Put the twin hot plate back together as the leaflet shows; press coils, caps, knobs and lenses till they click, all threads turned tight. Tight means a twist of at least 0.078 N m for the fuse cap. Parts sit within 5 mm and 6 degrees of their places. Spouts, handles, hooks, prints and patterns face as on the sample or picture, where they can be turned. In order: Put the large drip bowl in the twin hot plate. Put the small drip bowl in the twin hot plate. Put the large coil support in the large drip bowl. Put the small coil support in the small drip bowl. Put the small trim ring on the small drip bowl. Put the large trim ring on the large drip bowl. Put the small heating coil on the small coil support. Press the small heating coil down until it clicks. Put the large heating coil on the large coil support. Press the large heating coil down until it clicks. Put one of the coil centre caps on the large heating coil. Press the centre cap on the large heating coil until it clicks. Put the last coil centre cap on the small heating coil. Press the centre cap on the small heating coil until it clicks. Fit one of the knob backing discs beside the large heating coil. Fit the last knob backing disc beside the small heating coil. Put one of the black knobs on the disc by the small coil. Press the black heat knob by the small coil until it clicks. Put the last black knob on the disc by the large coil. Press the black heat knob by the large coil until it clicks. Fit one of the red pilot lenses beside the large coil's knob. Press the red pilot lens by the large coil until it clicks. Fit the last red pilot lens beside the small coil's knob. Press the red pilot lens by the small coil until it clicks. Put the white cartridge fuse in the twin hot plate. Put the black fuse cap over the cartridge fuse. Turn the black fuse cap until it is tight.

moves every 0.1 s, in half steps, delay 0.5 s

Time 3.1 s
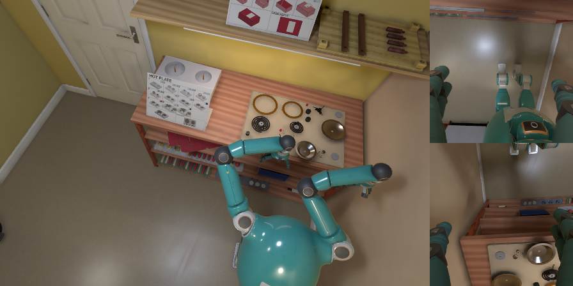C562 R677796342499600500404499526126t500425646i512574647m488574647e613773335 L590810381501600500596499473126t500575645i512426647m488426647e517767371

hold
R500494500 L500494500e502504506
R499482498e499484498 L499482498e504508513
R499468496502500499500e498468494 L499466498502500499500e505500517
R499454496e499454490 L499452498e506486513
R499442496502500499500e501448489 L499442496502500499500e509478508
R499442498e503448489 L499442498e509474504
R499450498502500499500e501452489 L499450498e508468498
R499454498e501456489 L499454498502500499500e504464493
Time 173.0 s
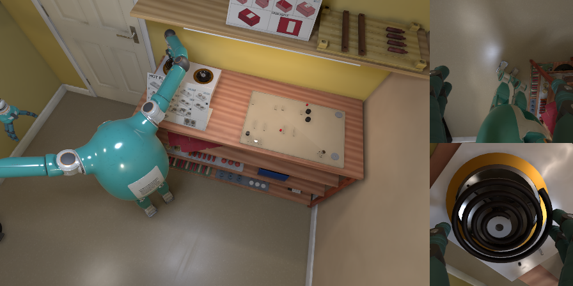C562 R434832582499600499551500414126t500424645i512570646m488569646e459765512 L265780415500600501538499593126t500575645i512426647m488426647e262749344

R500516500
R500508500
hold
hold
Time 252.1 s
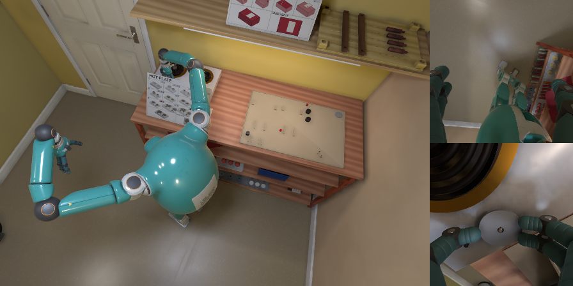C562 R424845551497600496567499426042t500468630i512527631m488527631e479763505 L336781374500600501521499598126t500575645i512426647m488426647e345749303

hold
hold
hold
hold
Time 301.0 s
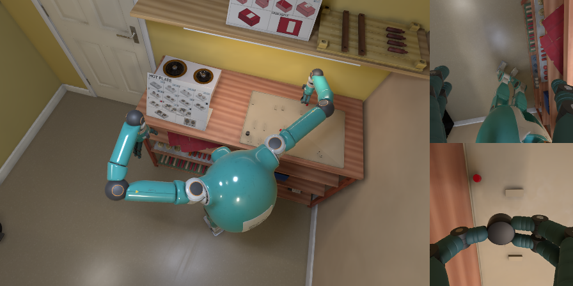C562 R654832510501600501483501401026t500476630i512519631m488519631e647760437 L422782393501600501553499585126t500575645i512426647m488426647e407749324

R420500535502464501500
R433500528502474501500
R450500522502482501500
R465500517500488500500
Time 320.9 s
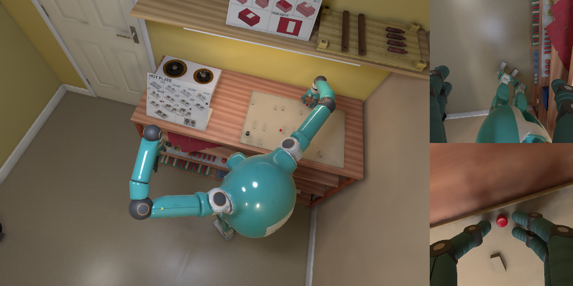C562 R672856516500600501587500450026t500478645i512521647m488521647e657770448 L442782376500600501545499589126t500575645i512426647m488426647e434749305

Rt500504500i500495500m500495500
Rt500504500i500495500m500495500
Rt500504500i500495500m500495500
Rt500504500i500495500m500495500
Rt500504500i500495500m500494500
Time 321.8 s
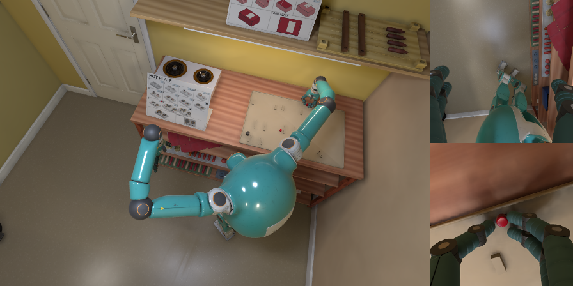C562 R672857516500600501587500450013t500484645i512515647m488514647e657770448 L442782376500600501545499589126t500575645i512426647m488426647e434749305

Rt500508497i500493498m500497497
Rt500509497i500492498
Ri500492497m500498498
Ri500491497
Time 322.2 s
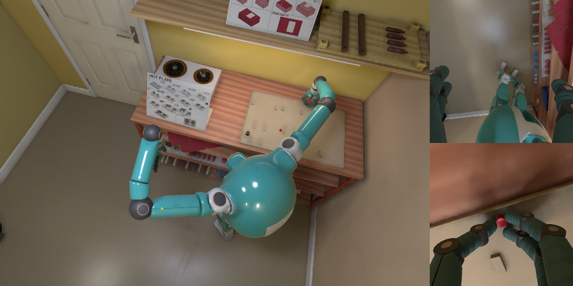C562 R672857516500600501587500450008t500486646i512513647m488508647e657770448 L442782376500600501545499589126t500575645i512426647m488426647e434749305

hold
hold
hold
hold
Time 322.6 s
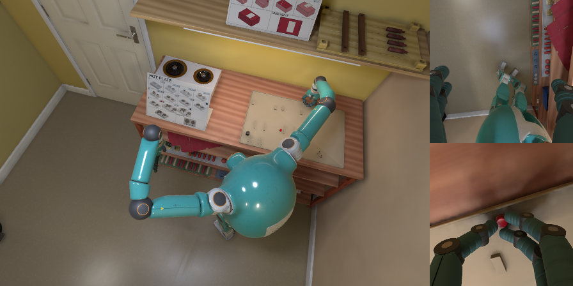C562 R672857516500600501587500450003t500487645i512512647m488504645e657770448 L442782376500600501545499589126t500575645i512426647m488426647e434749305

R501500498
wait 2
R502502501
hold
R500498500
R500482500
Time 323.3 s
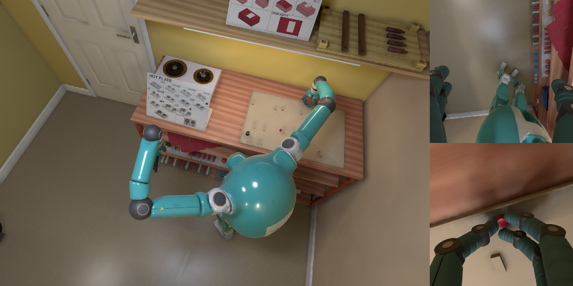C562 R672856516500600501587500450002t500488645i512512647m488503644e657770448 L442782376500600501545499589126t500575645i512426647m488426647e434749305

R497460500
R487434501500502500500
R472418502500506500500t500504498i500491496
R447418507500516500500t500502499m500501501
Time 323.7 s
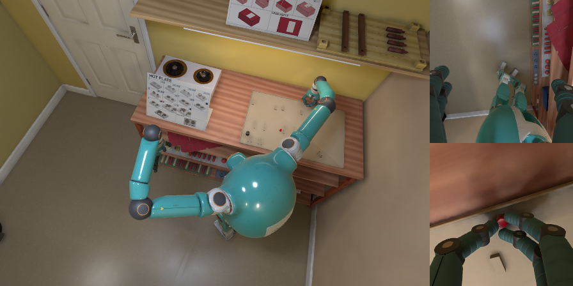C562 R672856516500600501587500450002t500488645i512512647m488503644e657770448 L442782376500600501545499589126t500575645i512426647m488426647e434749305

R419428512499526502500
R396450516498536499500t500503499i500493497
R386470516498544499500e476486517 Le498500499
R381488517500552500500
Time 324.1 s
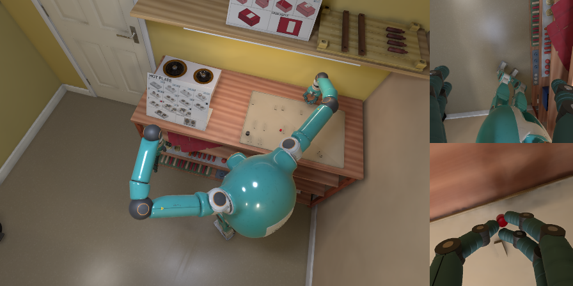C562 R670846516500600501586500450002t500488645i512512647m488503644e659766446 L442782376500600501545499589126t500575645i512426647m488426647e434749305

R381494517502556501500
R382502515500556500500
R381502517500556500500
R384500516500552500500
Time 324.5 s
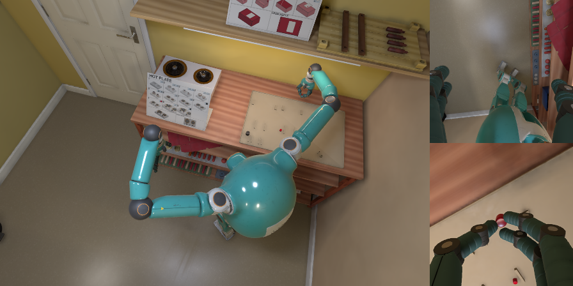C562 R652832519501600500574500432004t500487645i512511646m488504645e659762444 L442782376500600501545499589126t500575645i512426647m488426647e434749305

R392500515500546500500
R408500514502536501500
R423500512502526501500
R443500509502516501500
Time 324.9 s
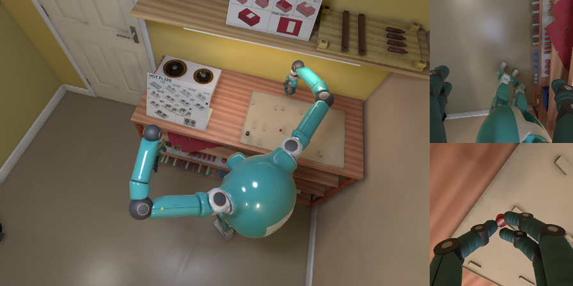C562 R626831522501600500541500409004t500487645i512511646m488504645e651761450 L442782376500600501545499589126t500575645i512426647m488426647e434749305

R461500504500510500500e472498512
R481500503e482494505
hold
hold
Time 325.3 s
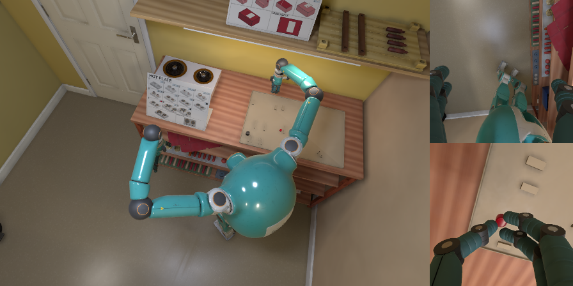C562 R604831525501600499511499401004t500487645i512511646m488504645e639761458 L442782376500600501545499589126t500575645i512426647m488426647e434749305

hold
B501501500
B506504504
B515510510
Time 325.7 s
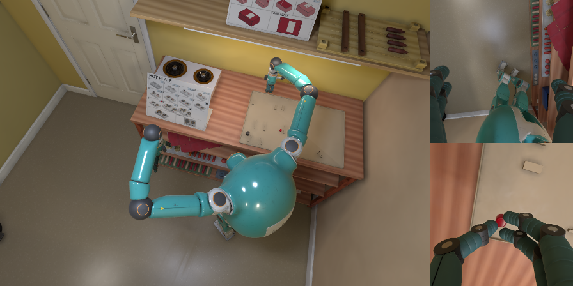C562 R597831526501600499505499400004t500487645i512511646m488504645e633761461 L442782376500600501545499589126t500575645i512426647m488426647e434749305

B525518517
B535525523
B542530528
B547533532
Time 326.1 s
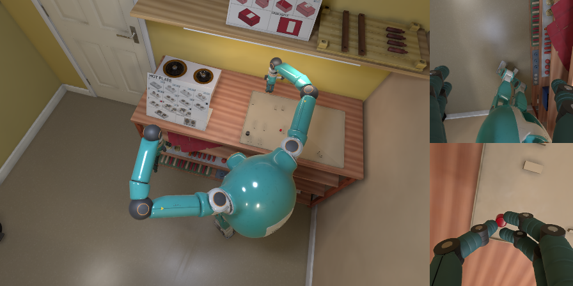C562 R597831526500600499505499400004t500487645i512511646m488504645e632761461 L442782376500600501545499589126t500575645i512426647m488426647e434749305

B549534533
B548534533
B545532531
B540529527
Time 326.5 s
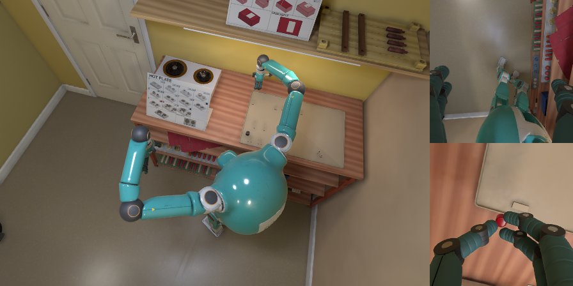C562 R573831532500600499511499401004t500487645i512511646m488504645e616761468 L427782374500600501540499592126t500575645i512426647m488426647e424749303

B532523522
B523516516
B513509509
B506504504
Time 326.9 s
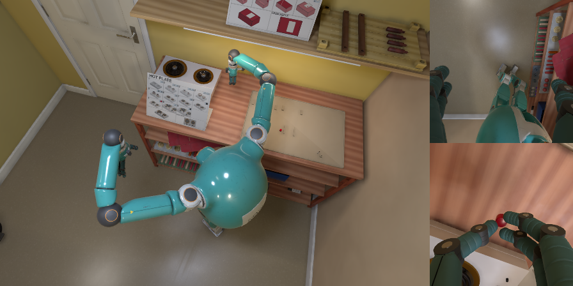C562 R530831541501600499521499402004t500487645i512511646m488504645e579761481 L400782369500600501531499595126t500575645i512426647m488426647e405749298

B510504506
B522508513
B536513521
B547518527
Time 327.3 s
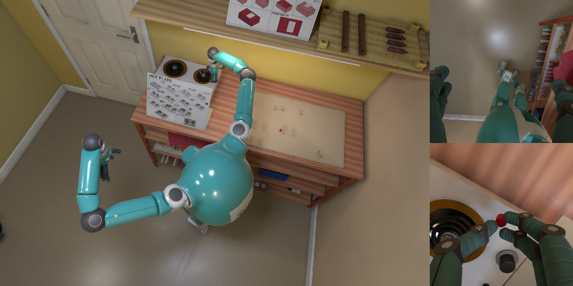C562 R502831544501600499527499404004t500487645i512511646m488504645e553761488 L383782364501600501525499597126t500575645i512426647m488426647e392749294

B554521531
B557522533
B557522533
B555522532
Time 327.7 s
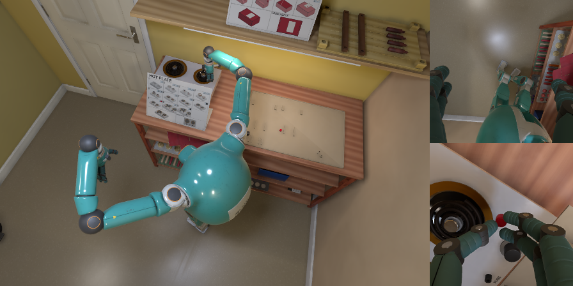C562 R493830546500600500529500404004t500487645i512511646m488504645e545761491 L379781363500600501522499598126t500575645i512426647m488426647e388749293

B550520529
B541516525
B531512519
B518507511
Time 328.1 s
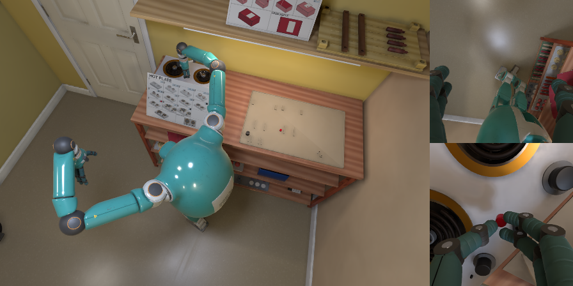C562 R451831553501600500538499408004t500487645i512511646m488504645e510761502 L355782360500600501513499599126t500575645i512426647m488426647e372749291

hold
hold
hold
hold
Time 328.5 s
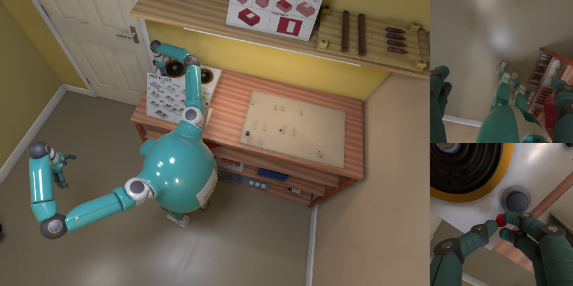C562 R413831555501600500546499411004t500487645i512511646m488504645e476761510 L334782355501600501504499600126t500575645i512426647m488426647e357749287

hold
hold
hold
hold
